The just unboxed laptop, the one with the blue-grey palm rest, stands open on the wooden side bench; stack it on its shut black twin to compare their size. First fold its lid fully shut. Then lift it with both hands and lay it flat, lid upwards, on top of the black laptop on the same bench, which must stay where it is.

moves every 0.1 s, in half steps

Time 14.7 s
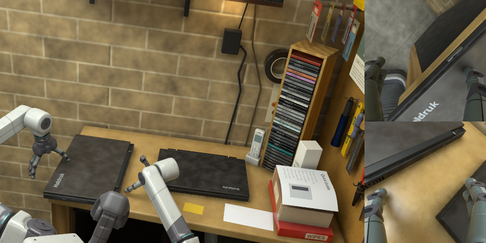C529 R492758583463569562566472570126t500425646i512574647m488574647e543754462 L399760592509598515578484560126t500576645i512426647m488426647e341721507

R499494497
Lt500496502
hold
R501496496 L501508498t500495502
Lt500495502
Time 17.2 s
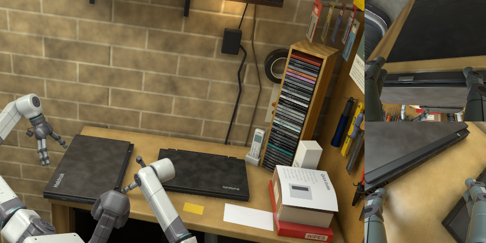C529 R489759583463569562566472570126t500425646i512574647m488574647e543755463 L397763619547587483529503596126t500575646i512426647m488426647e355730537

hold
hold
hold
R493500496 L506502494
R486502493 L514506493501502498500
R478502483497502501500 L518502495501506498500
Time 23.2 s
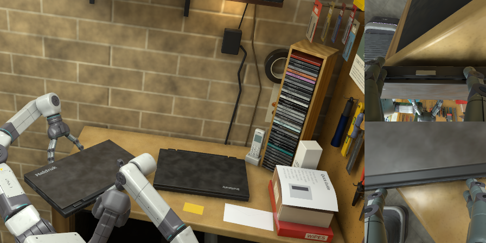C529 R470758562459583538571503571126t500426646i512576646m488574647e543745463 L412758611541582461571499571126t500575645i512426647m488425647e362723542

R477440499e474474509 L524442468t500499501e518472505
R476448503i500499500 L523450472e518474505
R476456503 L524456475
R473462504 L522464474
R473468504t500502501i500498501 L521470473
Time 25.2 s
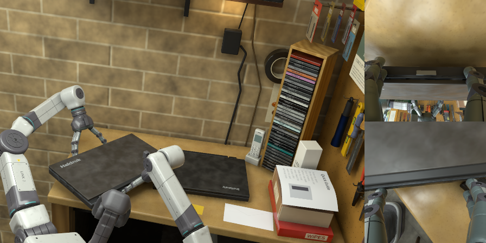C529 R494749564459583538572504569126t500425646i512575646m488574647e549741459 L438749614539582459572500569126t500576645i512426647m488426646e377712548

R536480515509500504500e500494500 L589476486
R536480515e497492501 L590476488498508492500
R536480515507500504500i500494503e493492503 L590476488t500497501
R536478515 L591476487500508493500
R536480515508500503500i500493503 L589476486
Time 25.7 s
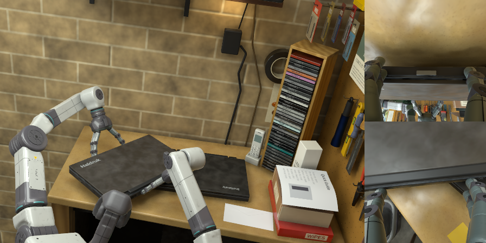C529 R512749567459583539573504568126t500425645i512575647m488574647e553740456 L457750618538583459573500568126t500576645i512426647m488426646e391709553

R537478513 L591472487
R535478512t500501501 L589472486498508492500m500504502
R534478514508500503500i500493502 L588474487
R535478516 L590474488500508493500t500497501
R536478515 L588474487500508493500
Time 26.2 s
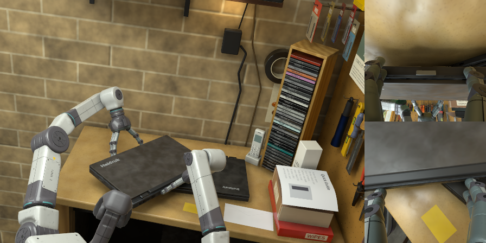C529 R529749569460582540574503567126t500424646i512574647m488574647e555739455 L474750621538583458574500567126t500575645i512426647m488425646e409709558

R533478512508498503500 L587474486
R530476513t500502500 L582474486498508492500
R522478510508498503500 L574476483t500497502
R513480509 L564478480m500505502
R503484507506498502500 L553482478
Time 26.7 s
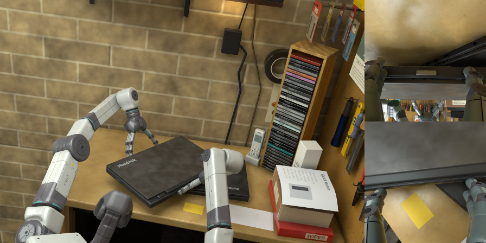C529 R546750571460582541575504566126t500425645i512575646m488574647e552736456 L491750624537582457575500566126t500575646i512426647m488426647e426716561

R492488504 L543484476500508493500
R482492505 L531490472
R476494503i500492503 L523492470t500497501
R470496501 L517494468
R467496502t500502501i500492503 L517494468
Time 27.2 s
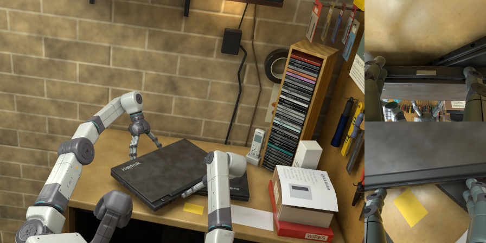C529 R549754572461582541575503566126t500425645i512575646m488574647e552737457 L495754625537583458575500566126t500576645i512426647m488426647e430719562

R467494502i500491503 L516492470t500496501
R467494502t500501501 L515494471
R469496503
hold
Ri500489504 L518494474t500494502m500503501
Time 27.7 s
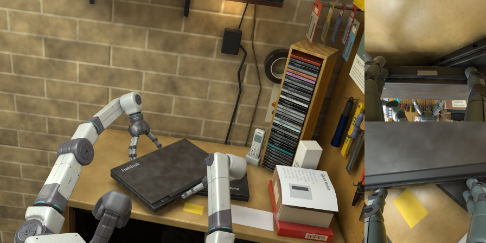C529 R549754571460582542575503566126t500426646i512576646m488574647e553738456 L494755624538582457576500565126t500577644i512426647m488427647e430720563

Lt500493502m500502501
L517494475t500493503
R474496499e486496507 L513494480t500492503
R481496492t500499500i500488504e497500501 L505494486m500501500
R490494486t500499500e500502500 L494492491501504496500t500491503
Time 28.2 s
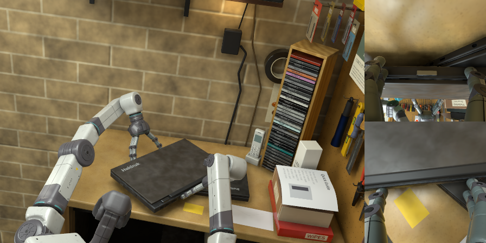C529 R548754571459581542575503567126t500426646i512575646m488574647e554738455 L494755624538581456576499565126t500576645i512426647m488428647e431722563

R499490480 L485490494t500492503
R504474476499500497500 L476480493501496498500t500493503m500499500
R505460475496500495500i500501500 L476470486500486500500t500502500m500498499
R493446464493500493500i500507498 L476456474502476501500t500505498
R482440444491500492500i500509498 L476454464502468501500t500506498e414442478
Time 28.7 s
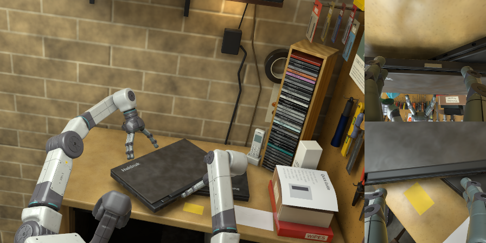C529 R548746564462584539575503566126t500425646i512569648m488574647e557736453 L489749622544581462567499575126t500573646i512426647m488427647e421713561

R477442431494500491500i500506498 L474456453501464503500m500499500
R473448426493500493500 L474462442501464503500
R469456424492498494500t500500499i500501499e527490470 L476470433501464503500
R463458422493498496500 L471474425501464503500
R464464428495500497500 L471478418501464503500
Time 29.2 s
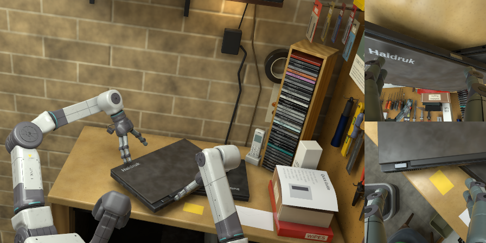C529 R540734544468588534575502566126t500425645i512574647m488574647e567734443 L483741606552583479537500593126t500575645i512426647m488426647e390702549

R471470439495500497500 L472480413501464503500
R478478454 L473484412498464503500
R485484468498498499500 L473488412498466503500e438486439
R490490479498498499500 L475494413499466504500e448478431
L475496416499464504500e456474426
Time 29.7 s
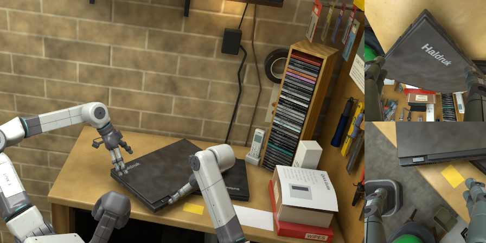C529 R535731535469590532574502567126t500425645i512574647m488574647e570733439 L475740583554584498503500600126t500575645i512426647m488426647e368700531

R499494494 L476500421501464503500
L480504426501464503500e471486437
L484508434498464503500e474500456
L487512445498466503500e481504470
L491514453499464504500e487500477
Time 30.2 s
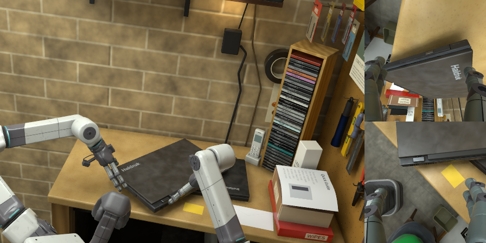C529 R535731535469590532574502567126t500425645i512574647m488574647e570733439 L470743567550585516469500595126t500575645i512426647m488426647e358697514

L494516459501464503500e496496488
L500520468501464503500e504492498
L503524478499464504500e514488507
L506528487498466503500e520486516
L508526496499472502500e523486520
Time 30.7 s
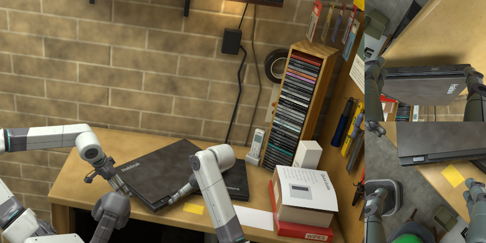C529 R535731535469590532574502567126t500425645i512574647m488574647e570733439 L471750561539587531440499580126t500575645i512426647m488426647e358696511

L509526501500482500500e520494531
L511530505502492501500e516510544
L508524506e511514541
L504512501500500500500e508506524
L499498497
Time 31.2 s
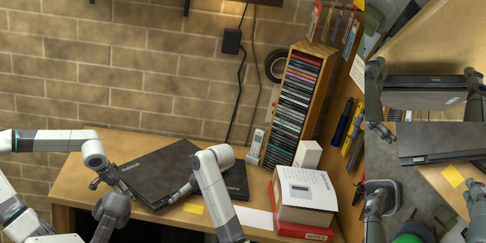C529 R535731535469590532574502567126t500425645i512574647m488574647e570733439 L473757563537587533435499576126t500575645i512426647m488426647e360698518

hold
hold
hold
hold
L498496499
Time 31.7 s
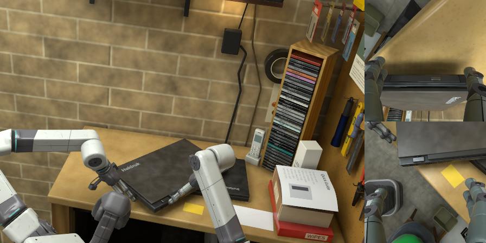C529 R535731535469590532574502567126t500425645i512574647m488574647e570733439 L473757563537587533435498576126t500575645i512426647m488426647e360697518

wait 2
L499496497
hold
L501496498
L504496505
L507496514500502500500
L508498517
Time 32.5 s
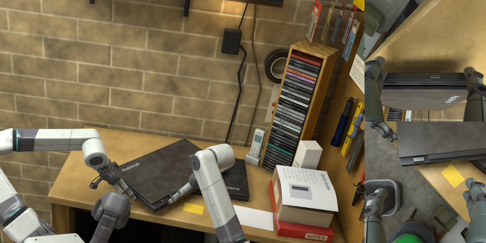C529 R535730535469590532574502567126t500425645i512574647m488574647e570733439 L474757565537587533435498576126t500575645i512426647m488426647e361697520

L505496518500504500500
L502494533501512498500
L500496553501522498500
L499496569503528499500
R500500500 L501496578503532499500
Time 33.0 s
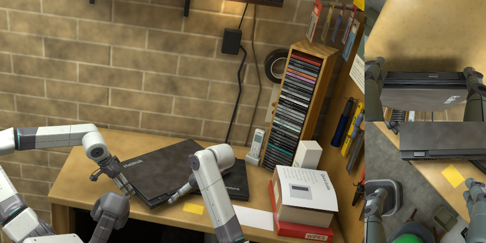C529 R535730535469590532574502567126t500425645i512574647m488574647e570733439 L473757575540587528444499583126t500575646i512426647m488425646e361703527

L505496585503536499500
L510496589503538499500
L517496586503538499500
R502496497 L523496583502536497500
L526496573502532497500
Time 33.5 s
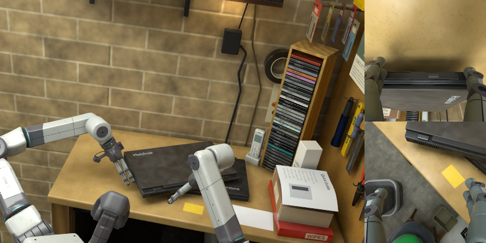C529 R535731535469590532574502567126t500425645i512574647m488574647e570733439 L475757595546587516467499595126t500575645i512426647m488425646e366715542

L528496562503530499500m500501501
L525496548503524499500
L524496533502520497500m500502501
L517496518
hold
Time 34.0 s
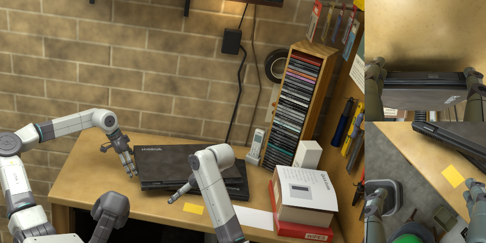C529 R535730535469590532574502567126t500425645i512574647m488574647e570733439 L480757609549587509484499599126t500575646i512426647m488425647e375714548

Lm500502500
Lm500503500
hold
L511496502501510498500m500503501
L514496507501512498500
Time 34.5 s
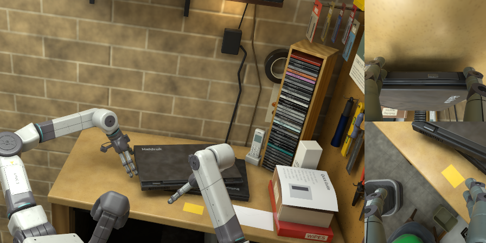C529 R535730535469590532574502567126t500425645i512574647m488574647e570733439 L480757609549587509485499599126t500575646i512426647m488426646e375714548

L516496508501512498500
L516496508501512498500
L516496508501512498500
L516496508501512498500
L517496507501514498500
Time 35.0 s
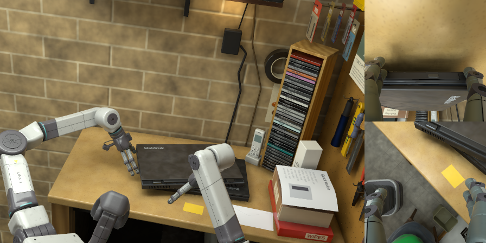C529 R535730535469590532574502567126t500425645i512574647m488574647e570733439 L482757612549587507488499599126t500575645i512426647m488426646e379713550

L517494507m500503502
L517494507501512498500
L517496507501514498500
L517496507
L517496507503512499500
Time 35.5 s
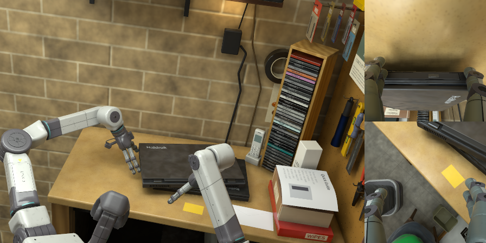C529 R535730535469590532574502567126t500425645i512574647m488574647e570733439 L484757615549587505492499600126t500576645i512426647m488426647e382712551

L518496505503514499500
L518496505
L518494505501512498500t500499500m500502500
L518494505501514498500
L520494506501514498500
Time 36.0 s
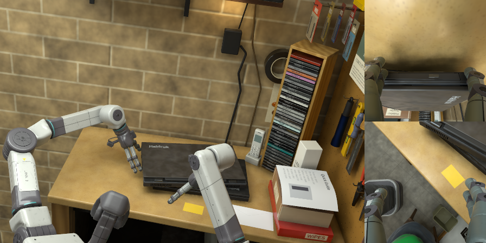C529 R535730535469590532574502567126t500425645i512574647m488574647e570733439 L486757617549587503495499600126t500576645i512426647m488427647e386711552

L519494503501514498500m500501500
L519494503t500498501
L519494503501514498500
L521494505t500498501
L521494502501514498500t500497501m500500501
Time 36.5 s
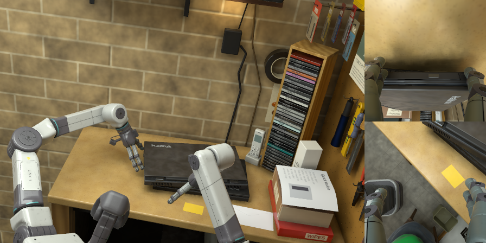C529 R535730535469590532574502567126t500425645i512574647m488574647e570733439 L487757620549587502498499600126t500576645i512426647m488427647e389711554

L521496502501514498500
L521494502501514498500
L522494503501514498500
L523496501501516498500t500498501m500501500
L523496501
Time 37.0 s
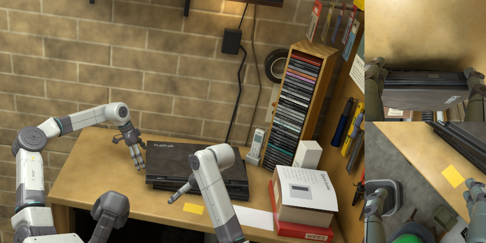C529 R535730535469590532574502567126t500425645i512574647m488574647e570733439 L490757622549587500502499600126t500576645i512426647m488426647e393710555

L522494500501514498500t500497502
L522494500501516498500
L522496500
L524496500501514498500m500500499
L524496500501516498500
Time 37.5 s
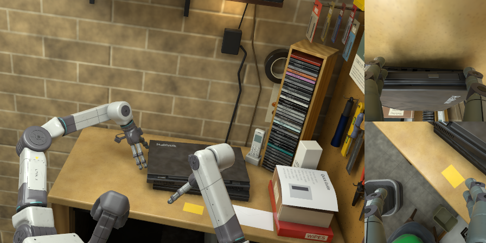C529 R535730535469590532574502567126t500425645i512574647m488574647e570733439 L492757624549587499504499600126t500576646i512426647m488427646e397710556

L524496500m500499500
L523494498501516498500
L523494498
L526494498500516500500m500501500
L526494498t500497501
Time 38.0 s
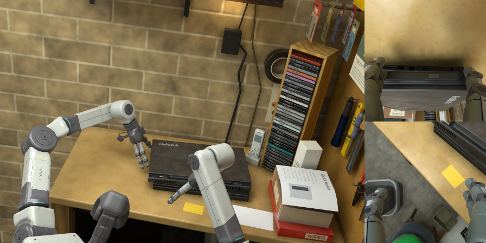C529 R535730535469590532574502567126t500425645i512574647m488574647e570733439 L495757626549587497507499600126t500576646i512426647m488426647e401710557

L527496496501516498500
L524496497t500496501
L525494495501516498500
L527494496
L528494495
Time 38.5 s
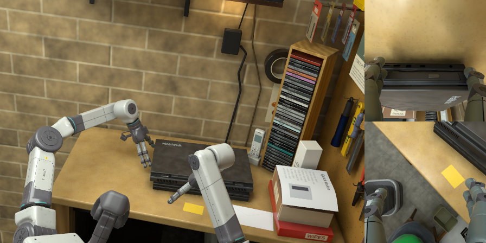C529 R535730535469590532574502567126t500425645i512574647m488574647e570733439 L498757628549587496510499600126t500576645i512426647m488426646e405711558

L520494492501514498500
L501496496500500500500t500495502
hold
L502496494t500498501m500501501
Lt500502499
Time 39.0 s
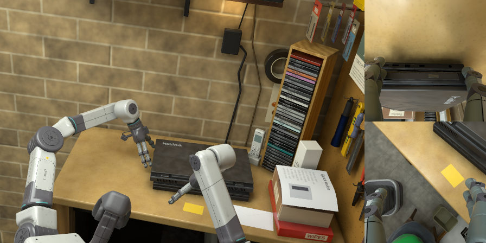C529 R535730535469590532574502567126t500425645i512574647m488574647e570733439 L498757628549587497509499600126t500573646i512426647m488425646e405710558

hold
Lt500502499m500502501
Lt500502500
L486492495500500500500t500503500
R501498496 L471486493501496498500
L450474485500492500500t500500499
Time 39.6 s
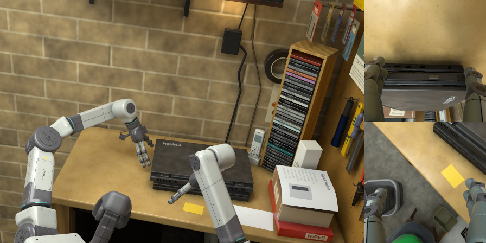C529 R535730535469590532574502567126t500425645i512574647m488574647e570733439 L496757628549587497508499600126t500576646i512426647m488426647e402710558

L433460474502490501500t500499500m500499500
L430450465502488501500
L434446458500488500500
L441444455499490502500
L445442453499492502500
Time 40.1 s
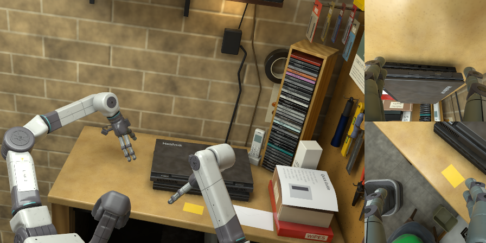C529 R535730535469590532574502567126t500425645i512574647m488574647e570733439 L477744619549587503497498600126t500575646i512426647m488425647e382709550

L454448457499494502500
L464456461499496502500
L476468472499498502500
L483476479499498502500
L490486486
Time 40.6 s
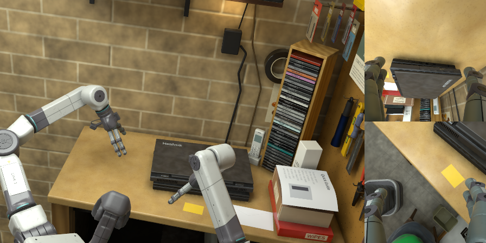C529 R535730535469590532574502567126t500425645i512574647m488574647e570733439 L468734611549587505493498600126t500575646i512426647m488425647e374710545

L497492493500500500500
hold
hold
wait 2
R499496497 L499496494
L499494494
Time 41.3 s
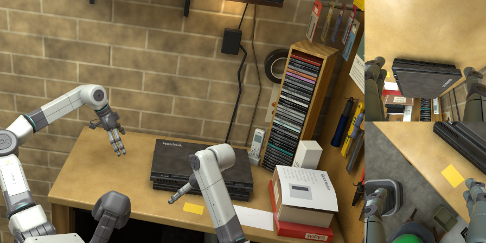C529 R535730535469590532574502567126t500425645i512574647m488574647e570733439 L468733610549587505493499600126t500575646i512426647m488425647e373710544

hold
L499496494
hold
hold
hold
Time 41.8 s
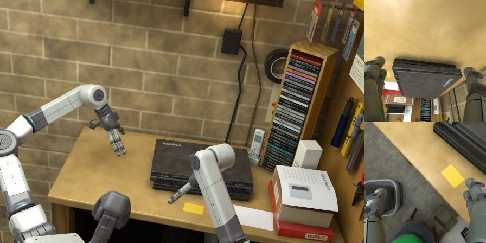C529 R535730535469590532574502567126t500425645i512574647m488574647e570733439 L468733610549587505493499600126t500575646i512426647m488425647e373710544

hold
hold
hold
hold
hold
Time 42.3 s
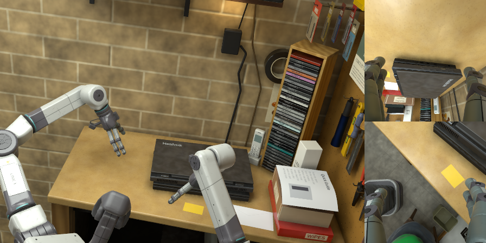C529 R535730535469590532574502567126t500425645i512574647m488574647e570733439 L468733610549587505493499600126t500575646i512426647m488425647e373710544

done
